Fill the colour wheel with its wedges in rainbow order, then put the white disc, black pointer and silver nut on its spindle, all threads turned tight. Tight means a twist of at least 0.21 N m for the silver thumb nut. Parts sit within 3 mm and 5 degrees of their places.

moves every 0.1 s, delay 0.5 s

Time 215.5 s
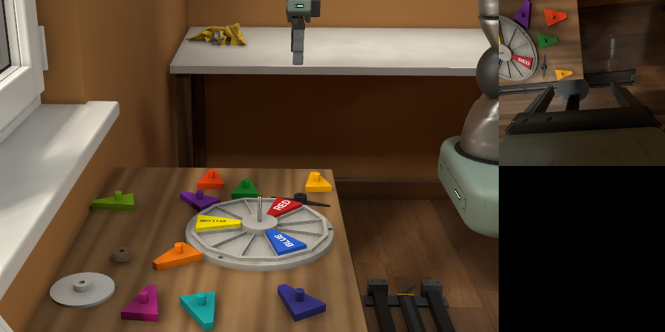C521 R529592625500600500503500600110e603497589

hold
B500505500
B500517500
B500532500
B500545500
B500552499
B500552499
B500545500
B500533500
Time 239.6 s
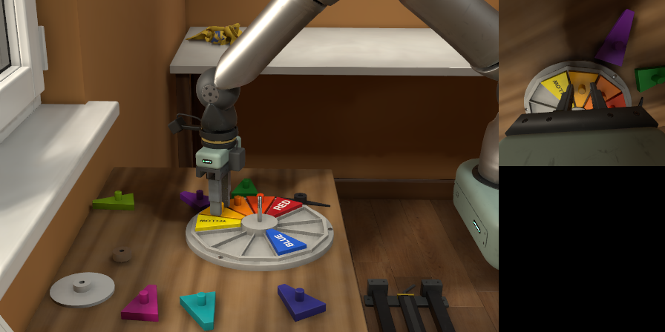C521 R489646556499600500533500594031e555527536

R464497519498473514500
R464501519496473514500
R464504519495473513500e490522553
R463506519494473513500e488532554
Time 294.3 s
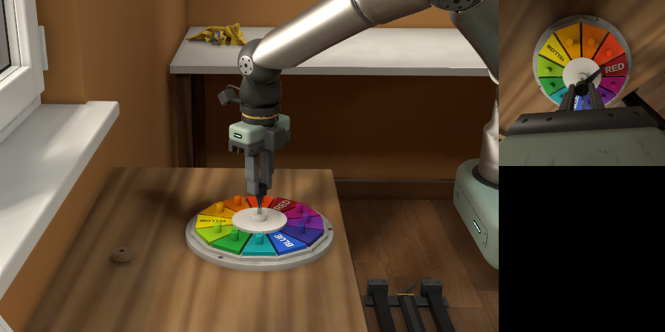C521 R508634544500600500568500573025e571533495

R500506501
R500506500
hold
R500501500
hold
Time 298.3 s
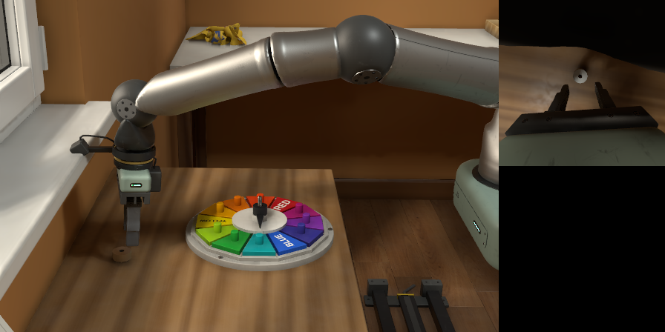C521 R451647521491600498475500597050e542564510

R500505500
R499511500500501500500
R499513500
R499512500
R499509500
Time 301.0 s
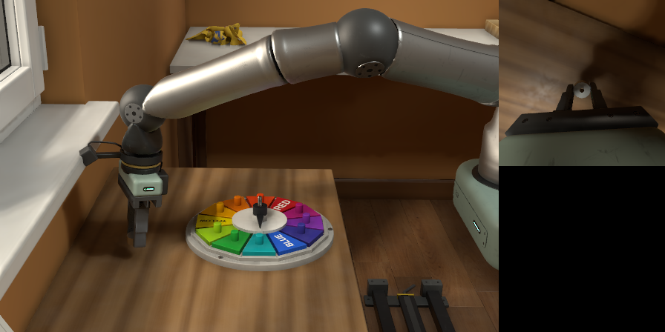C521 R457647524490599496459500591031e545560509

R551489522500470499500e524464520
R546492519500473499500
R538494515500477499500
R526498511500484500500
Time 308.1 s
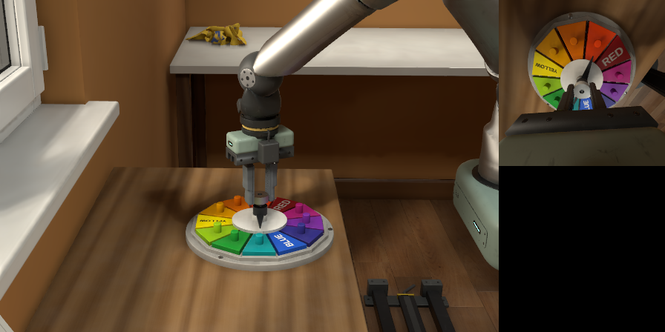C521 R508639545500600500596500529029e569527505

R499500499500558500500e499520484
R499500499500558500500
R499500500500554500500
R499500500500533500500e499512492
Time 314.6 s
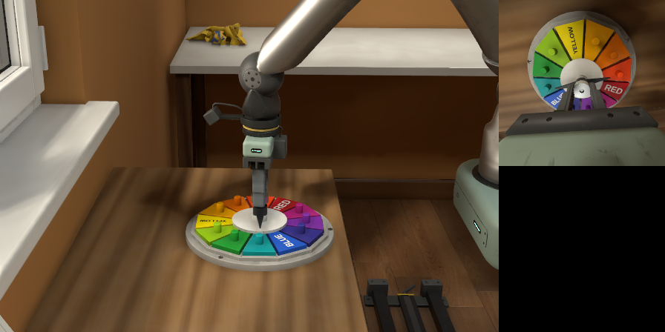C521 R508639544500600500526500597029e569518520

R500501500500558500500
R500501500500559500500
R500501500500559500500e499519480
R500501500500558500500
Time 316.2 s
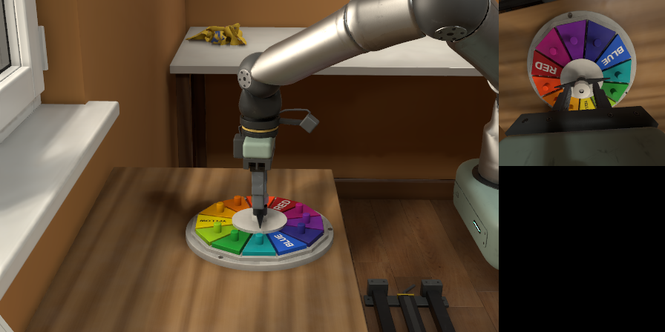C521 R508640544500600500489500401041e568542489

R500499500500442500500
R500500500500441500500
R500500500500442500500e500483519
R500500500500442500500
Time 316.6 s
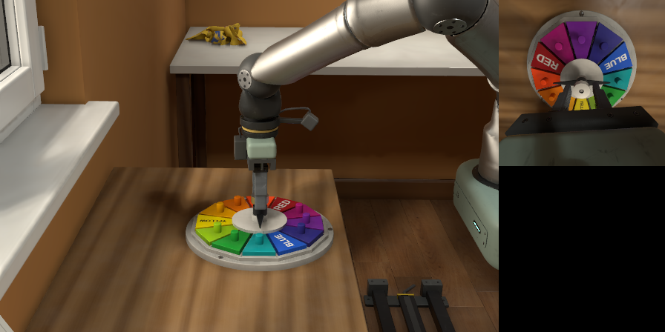C521 R508640544500600500515500401041e568540491

R500500500500442500500
R500500501500442499500e499486520
R500500500500442499500
R500500499500442500500
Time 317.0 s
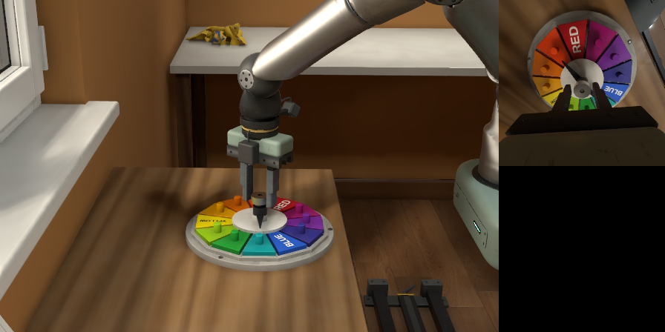C521 R508640544500600500587500450041e569532499

R501499500499443500500e501488521
R501499500500443500500
R500500500500442500500
R500500500500442500500
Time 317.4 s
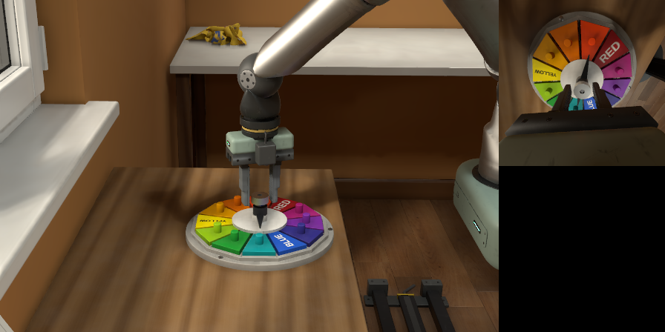C521 R508640544500600500593499537041e569525508

R499500500500442500500e499493520
R500500500500442500500
R500500500500442500500
R500500501500442500500
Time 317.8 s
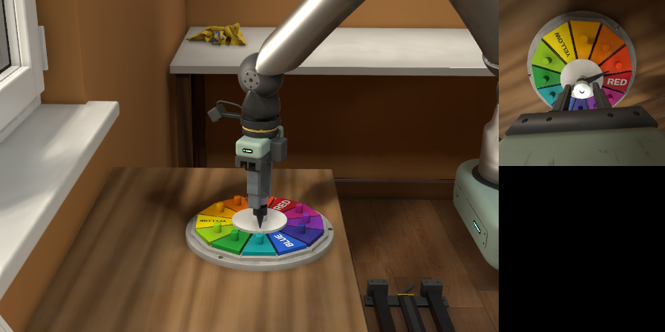C521 R508640544500600500529500596041e569520518

R500500500500442500500e499496518
R500500500500442500500
R500500499500442500500
R500500500500442500500
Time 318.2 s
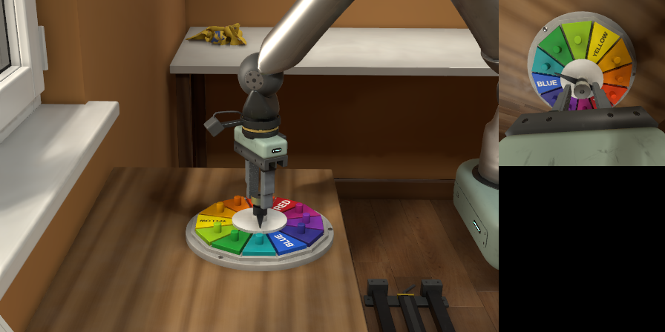C521 R508640544500600500435500576041e569515530

R500500500500443500500
R500500500500443500500e500500516
R500500500500442500500
R500500500500442500500
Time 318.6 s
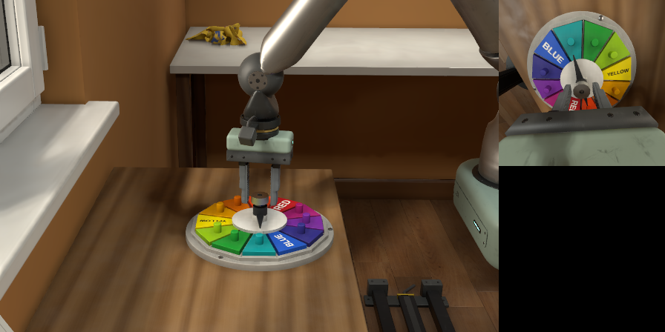C521 R508640544500600500400500507041e568514536

R500500501500446500500
R501500500500467500500e498501518
R501500500500489500460
R500500500
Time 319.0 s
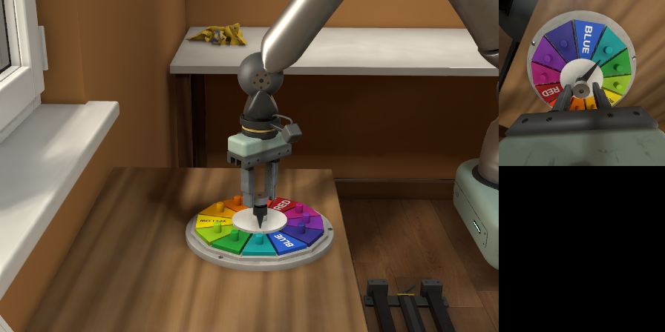C521 R508640544500600500441500419041e568514547

hold
hold
hold
hold
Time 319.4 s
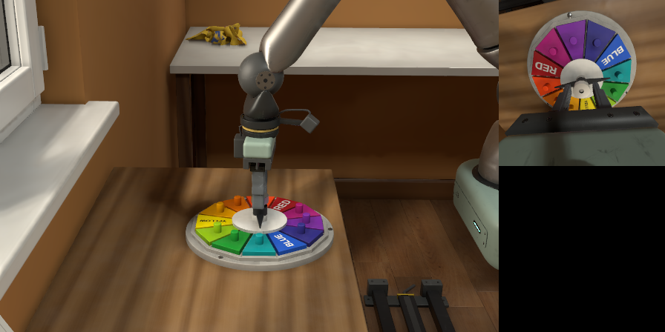C521 R508640544500600500489500401029e568514554

R500501500500525500500
R500501500500550500500
R500501500500558500500
R500501500500559500500
R500501500500558500500e501501479
R500501500500558500500
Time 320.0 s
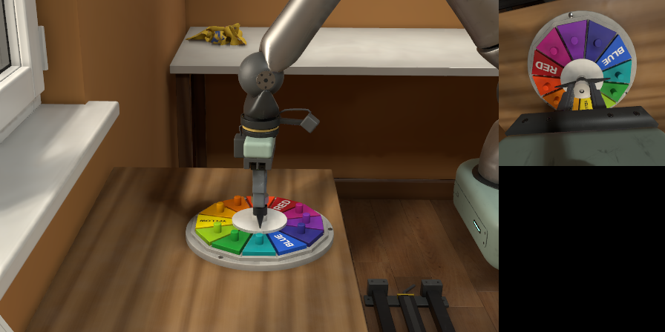C521 R508640544500600500489500401029e568514554

R500501500500558500500
R500501500500558500500
R500501500500558500500e500503478
R500501500500558500500
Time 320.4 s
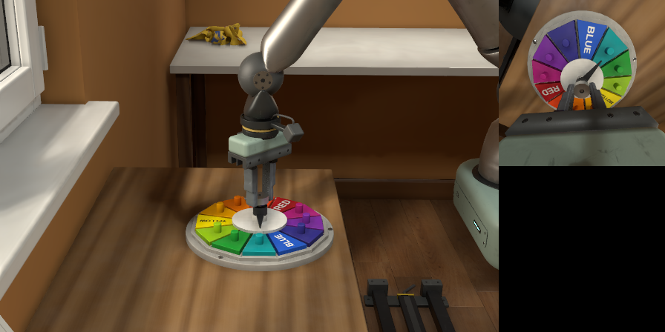C521 R508640544500600500419500441029e568513547

R500501500500558500500
R499501500500558500500
R499501500500558500500
R499501500500558500500e501508476
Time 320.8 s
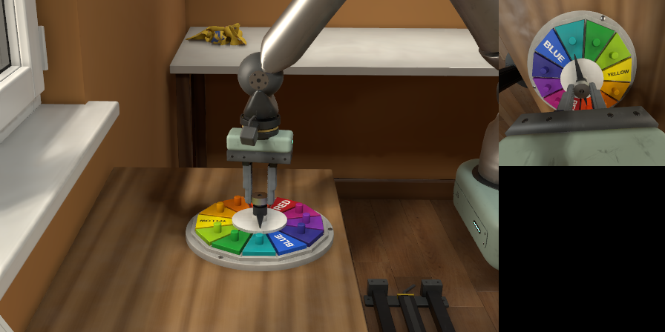C521 R508640544500600500403500526029e568514538

R499501500500558500500
R499501500500558500500
R499501500500558500500
R499501500500558500500
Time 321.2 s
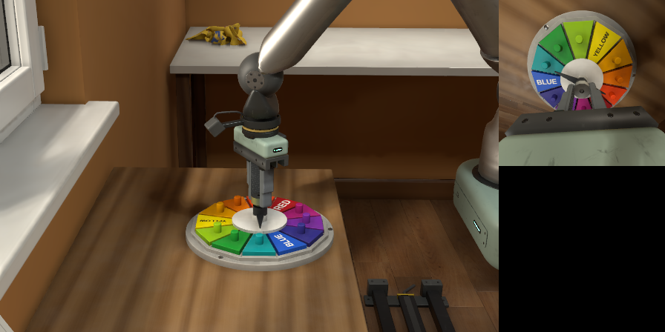C521 R508640544500600500460500592029e569516529

R500501500500558500500e499513475
R500501500500558500500
R500501500500558499500
R500501500500558499500
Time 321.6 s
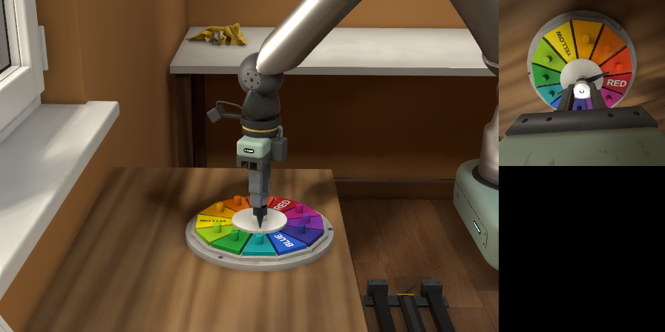C521 R508640544500600500557500582029e569520517

R500501500501558500500e500518476
R500501500500558500500
R500501500500558500500
R500501500500558499500e499520479
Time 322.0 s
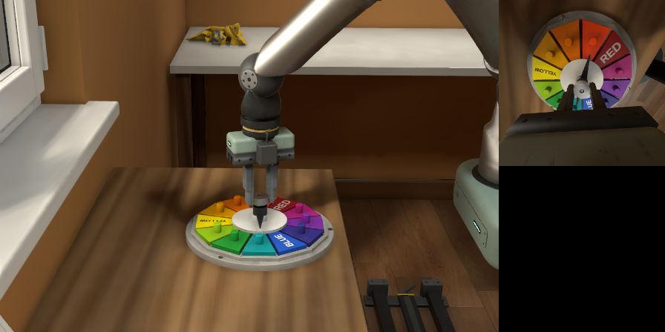C521 R508640544500600500600500508029e569526507

R500501500500558499500
R500501500500554500500
R500501500500533500500
R500501500500511500512
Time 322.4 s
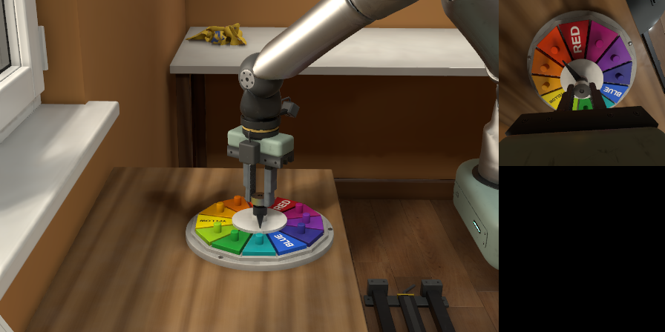C521 R508640544500600500576500435029e569531500

hold
hold
R500500500
R500500500500496500500
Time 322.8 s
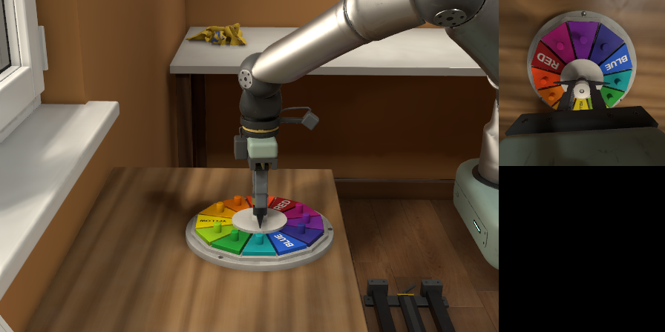C521 R508640544500600500499500400029e568539492

R500500500500475500500e500495505
R500500500500453500500
R500499500500444500500
R500499500500443500500
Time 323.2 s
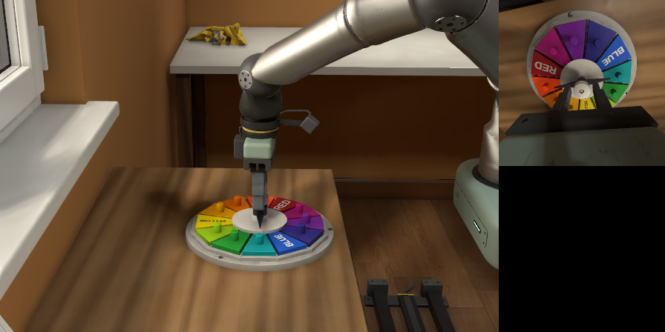C521 R508640544500600500489500401041e568540492

R500500500500442500500e500484517
R500500500500441500500
R500500501500442500500
R500500501500442500500
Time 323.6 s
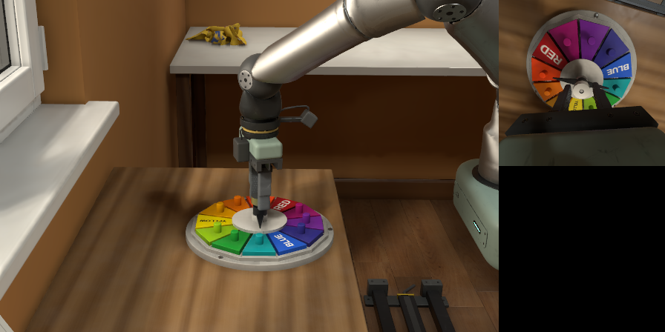C521 R508640544500600500537500407041e568537494

R500500500500442500500e500487520
R500500500500442500500
R500500500500442500500
R500500500500442500500
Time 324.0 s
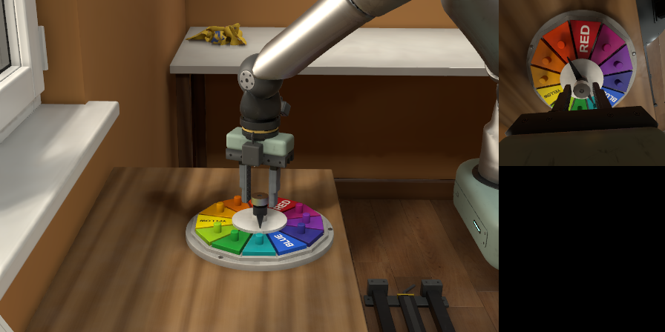C521 R508640544500600500596500471041e569529503

R500500499500442500500e500491520
R500500500500442500500
R500500500500443500500
R500499500500443500500
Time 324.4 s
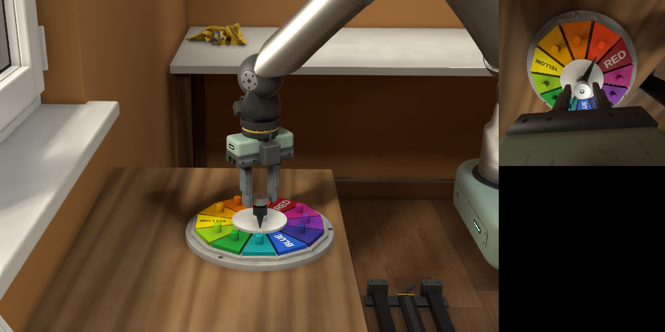C521 R508640544500600500582500557041e569522512

R500499500500442500500
R500500500500442500500e499496518
R500500500500442500500
R500500500500442500500
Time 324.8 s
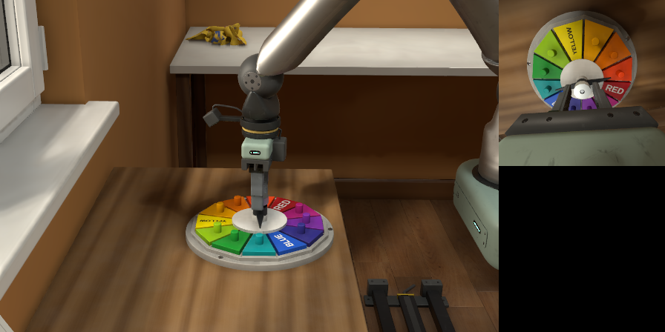C521 R508640544500600500496500600041e568517525

R500500501500443500500
R500500500500442500500
R500500500500442500500e499499516
R500500500500442500500
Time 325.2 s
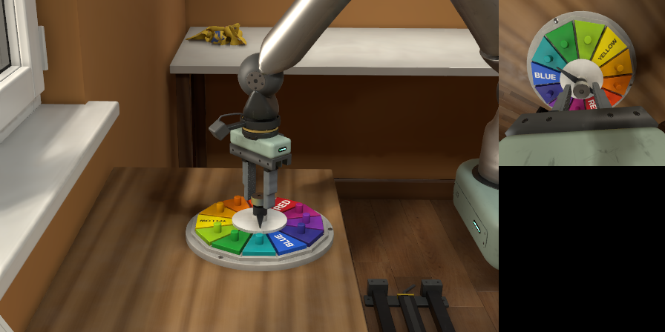C521 R508640544500600500419500559041e568515534

R500500499500442500500
R500500500500442500500
R500500500500443500500
R501501500500447500500
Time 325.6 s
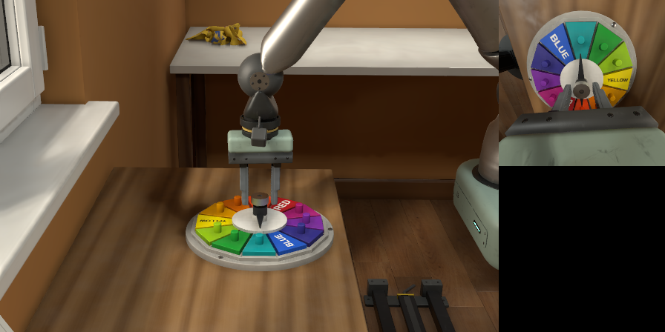C521 R508640544500600500401500485041e568514541

R501500500500467500500e499502518
R500500500499489500460
hold
hold
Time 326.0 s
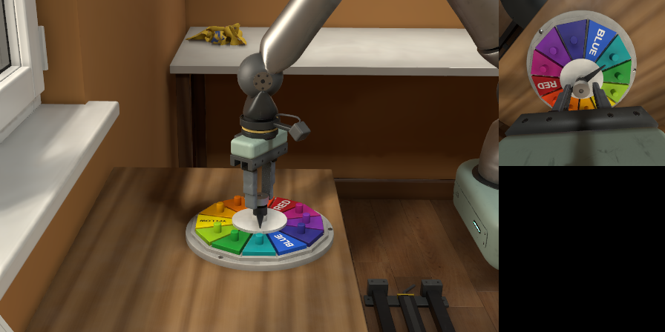C521 R508640544500600500460500408041e568514551

hold
hold
R500500500500500500500
hold
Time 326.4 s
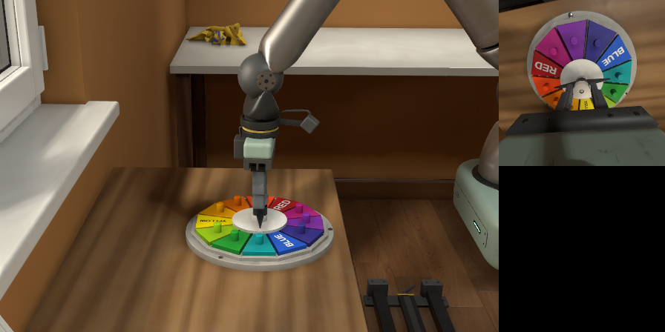C521 R508640544500600500489500401029e567514556

hold
R500500500500525500500
R500500500500549500500
R500500500500556500500
R500500500500557500500e501499478
R500500500500557500500
R500500500500557500500
R500500500500557500500
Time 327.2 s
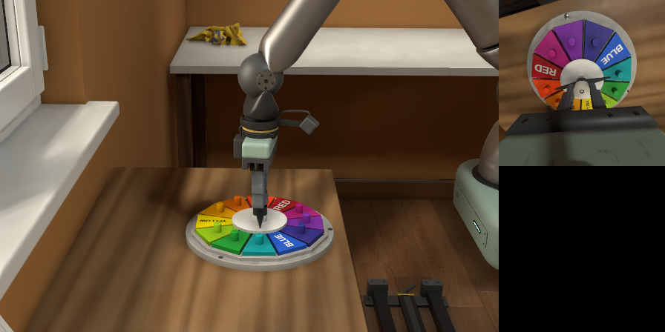C521 R508640544500600500473500404029e567514555

R500500500500557500500
R500500500500557500500
R500500500500557500500e500503477
R500500500500557500500
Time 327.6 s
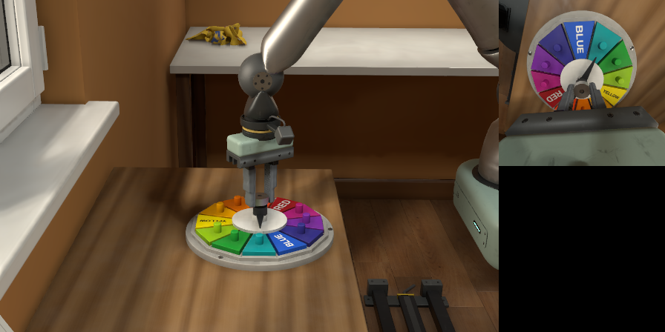C521 R508640544500600500409500459029e568514546

R500500500500557499500
R500500500500557499500
R500500500500557500500
R500500500500557500500
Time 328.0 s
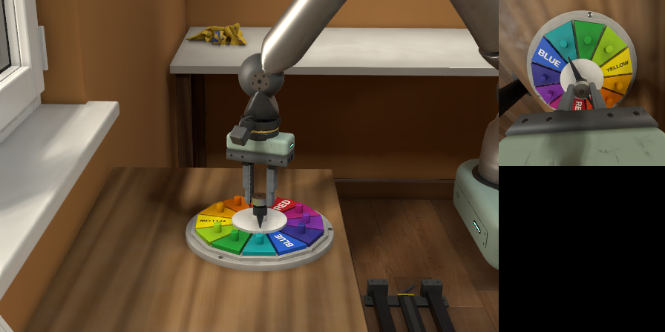C521 R508640544500600500410500544029e568514539

R500500500500557500500e500509477
R500500500500557500500
R500500500500557500500
R500500500500557500500
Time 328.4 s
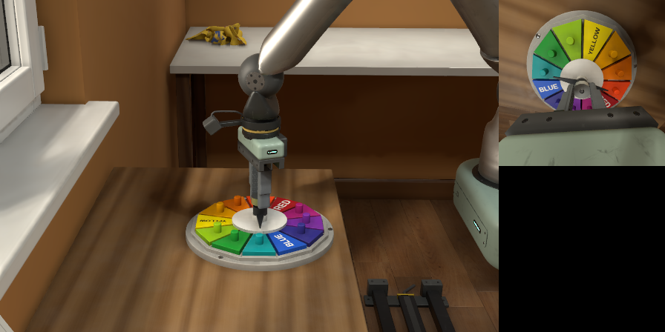C521 R508640544500600500489500599029e568516527

R500500500500557500500e500513476
R500500500500557500500
R500500500500557500500
R500500500500556500500
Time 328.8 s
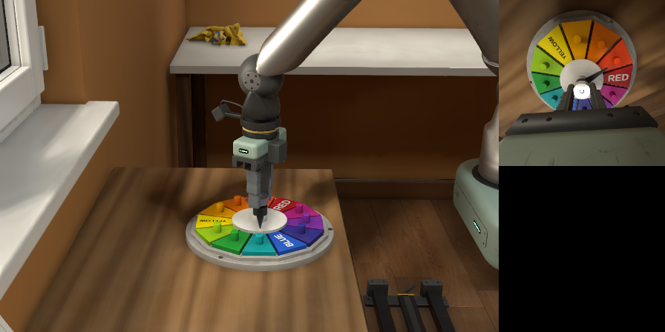C521 R508640544500600500570500572029e569520517

R500500500500557500500
R500500500500557500500e499519477
R500500500500557499500
R500500500500557499500
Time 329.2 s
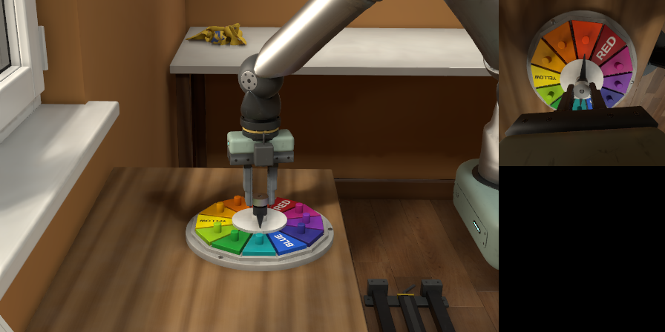C521 R508640544500600500600500492029e569526507

R500500500500556500500
R500500500500548500500
R500500500500539500500e499515488
R500500500500529500500
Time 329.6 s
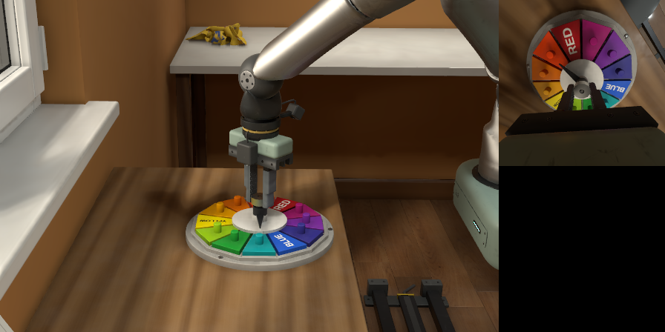C521 R508640544500600500566500425029e569531500

R500500500500521500500
R500500500500513500500
hold
hold
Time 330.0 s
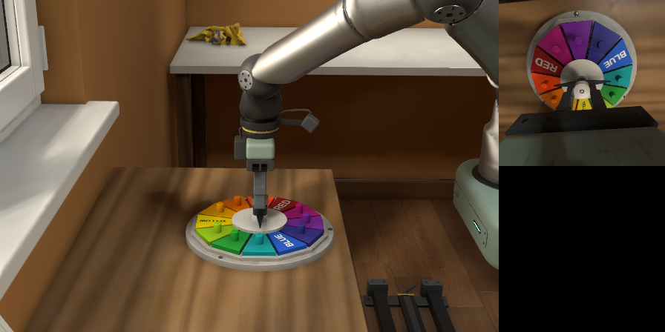C521 R508640544500600500490500400029e568538493

R500500499500501500520
hold
hold
hold
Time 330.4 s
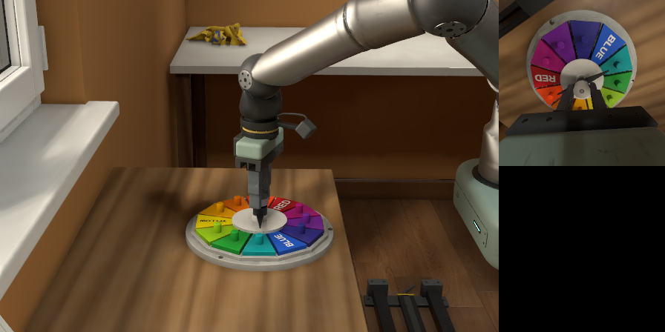C521 R508640544500600500459500409030e568541490

R500499501
R500491501
R500481500
R501470500
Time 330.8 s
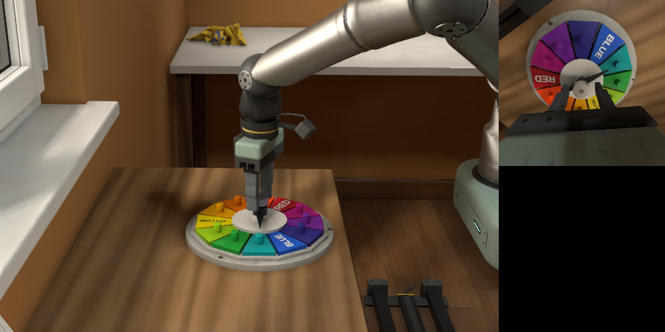C521 R508640544500600500458500409050e568541490

R500461500
R500461500e513487501
R500467500e510490501
R500476500
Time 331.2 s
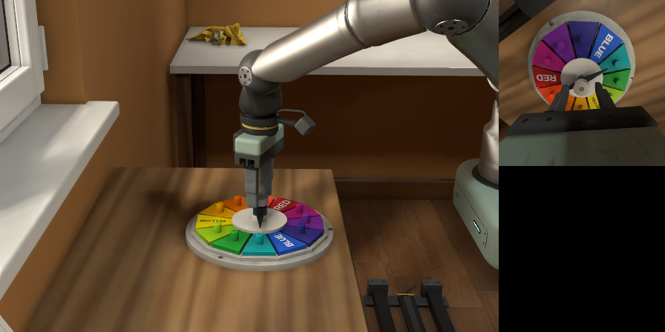C521 R508637544499600500458500409050e569540490

R500484500
R500493500
R500498500
hold
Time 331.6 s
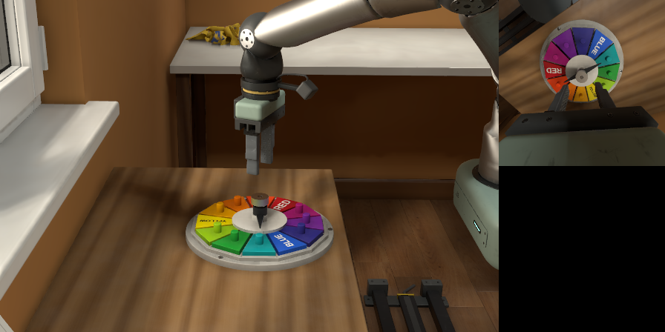C521 R508621544499600500458500409050e575534491

hold
hold
hold
hold
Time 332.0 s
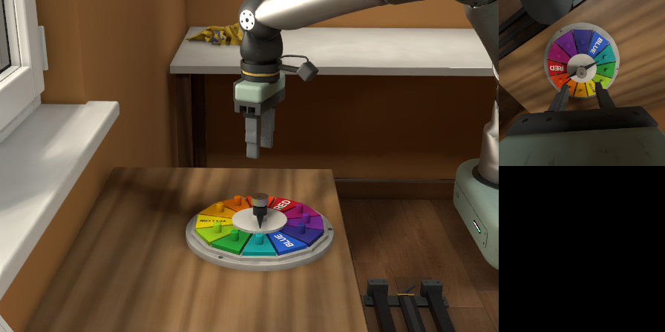C521 R508615544500600500458500409050e577531492

hold
hold
hold
hold
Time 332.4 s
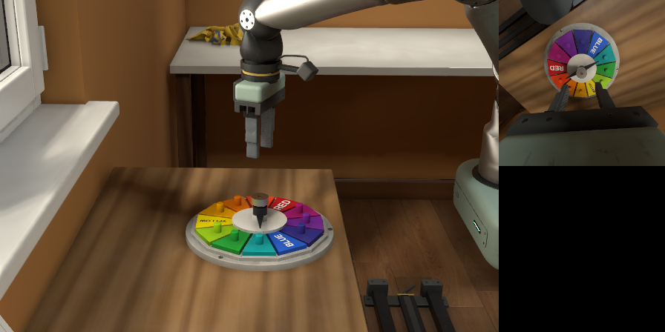C521 R508615544500600500458500409050e577531492

hold
hold
hold
hold
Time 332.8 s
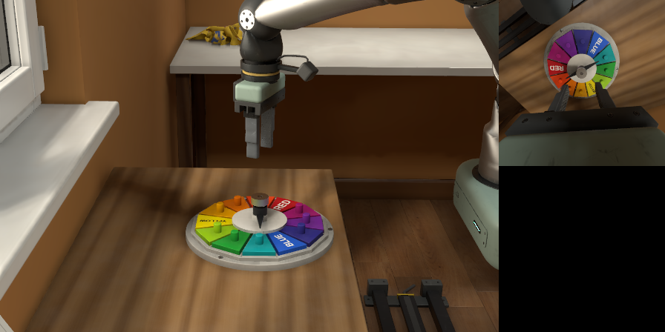C521 R508615544500600500458500409050e577531492

done
